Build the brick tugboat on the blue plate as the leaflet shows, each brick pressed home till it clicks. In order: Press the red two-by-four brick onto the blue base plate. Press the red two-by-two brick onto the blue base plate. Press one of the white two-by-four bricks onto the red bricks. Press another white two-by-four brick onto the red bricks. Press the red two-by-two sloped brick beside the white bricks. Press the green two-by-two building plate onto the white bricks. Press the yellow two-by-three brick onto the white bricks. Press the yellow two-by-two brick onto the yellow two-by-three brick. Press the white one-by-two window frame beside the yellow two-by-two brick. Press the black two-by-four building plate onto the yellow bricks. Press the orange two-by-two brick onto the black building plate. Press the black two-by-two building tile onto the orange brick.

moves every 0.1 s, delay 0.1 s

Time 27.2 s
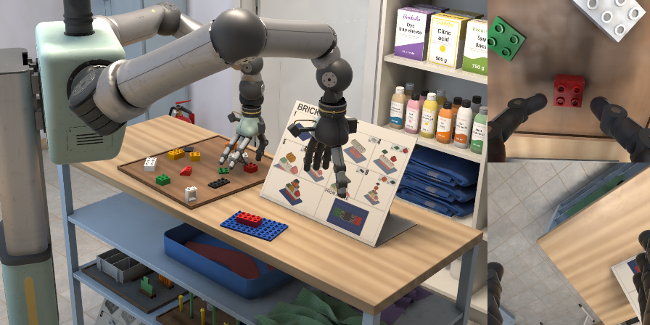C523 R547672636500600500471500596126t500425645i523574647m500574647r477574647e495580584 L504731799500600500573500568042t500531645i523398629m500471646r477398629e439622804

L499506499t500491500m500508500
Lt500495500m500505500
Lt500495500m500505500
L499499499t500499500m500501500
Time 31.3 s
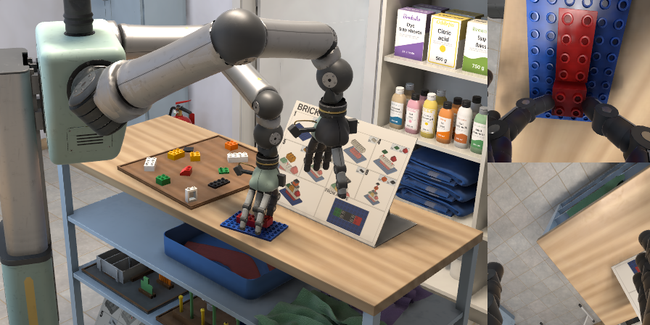C523 R547672636500600500471500596126t500425645i523574647m500574647r477574647e495580584 L514732705498600499552502586025t500522644i523422645m500479646r477423645e475627758

L498505502
hold
hold
hold
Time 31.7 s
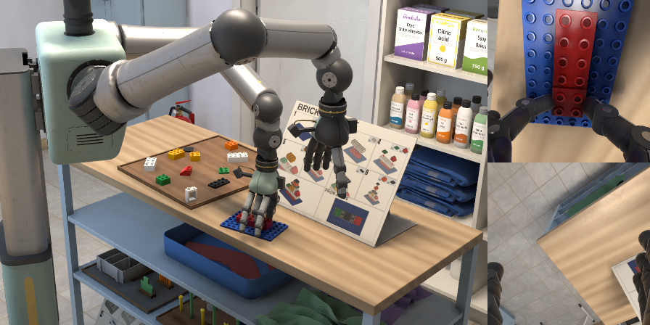C523 R547672636500600500471500596126t500425645i523574647m500574647r477574647e495580584 L514733705498600499552502586025t500521644i523422645m500479646r477423645e475627758

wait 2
L498503501
L497507501
L497508501
L497509501
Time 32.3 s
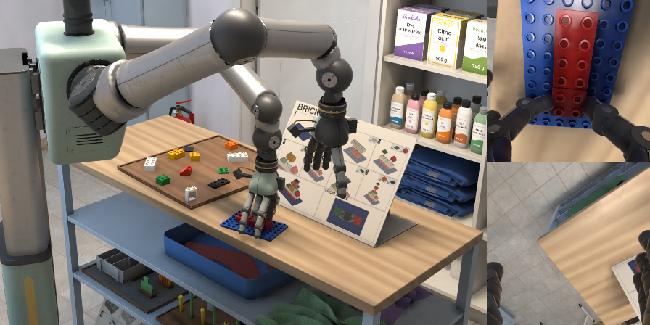C523 R546672636500600500471500596126t500425645i523574647m500574647r477574647e495580584 L514734706499600499552501586024t500521644i523422645m500479646r477423645e475628758

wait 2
L497505501t500480492m500531486
L498502501t500493498m500512497
L498501501t500501500m500500501
L498500500
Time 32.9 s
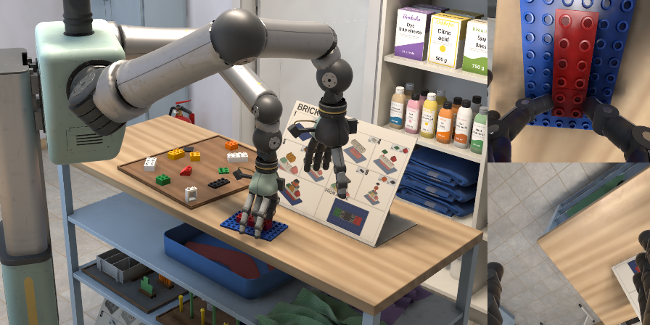C523 R547672636499600500471500596126t500425645i523574647m500574647r477574647e496580584 L514734705498600499552502586027t500523644i523422645m500478646r477423645e475628758

L498499500m500500499
L498497500t500501500m500500499
L499493501t500503500i500498499m500498499r500498499
L498488502t500506500i500491495m500495500r500491495
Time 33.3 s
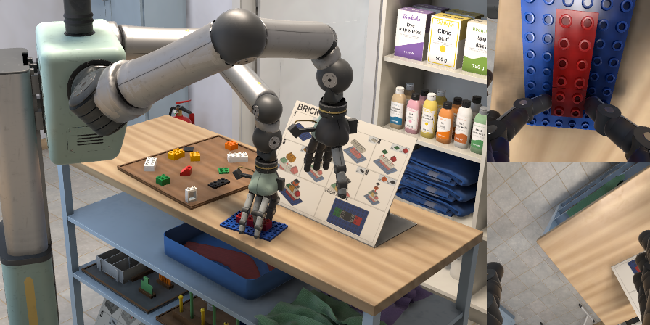C523 R547672636500600500471500596126t500425645i523574647m500574647r477574647e495580584 L514733705498600499552502586030t500524644i523422645m500476646r477422645e475628758

L494482506t500507500i500486492m500494500r500486493
L488478512500501500500t500505501i500485491m500496501r500482489
L478481523500505500500i500487491r500486491
L468486533500509500500i500489492r500489492
